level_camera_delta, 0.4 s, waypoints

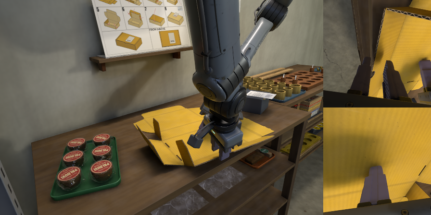R 122 371 662, -46 89 0, -60 -32 -73, 0. L 143 331 484, 10 91 41, -39 -34 86, 24. Base. Camera 390, -2 36 93, 100 7 0

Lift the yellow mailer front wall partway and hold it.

R500508500500500500500 L497517509517500508500 B500500500
